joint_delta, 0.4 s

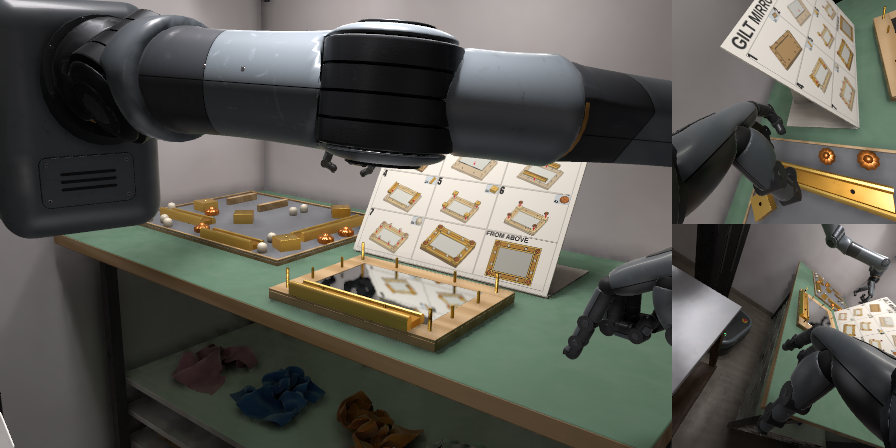R joints 33 86 -38 70 128 -94 -105, 456 -526 104, -1 1 -100, -10 100 1, 71, tips 17 -13 122, 29 105 124, 6 43 75, -13 40 67. L joints 53 47 -25 63 72 -77 -23, 706 339 141, -12 2 -99, -81 57 11, 33, tips 17 -13 110, 27 -80 112, 6 -44 75, -13 -40 67. Torso joints 627. Base. Camera -112 -860 393, 53 81 -25, 84 -55 1

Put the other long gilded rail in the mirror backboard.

R500500500500500500500499t500500500i500500500m500500500r500500500 L415531542581536570268501t500500501i501500500m500500501r500500500
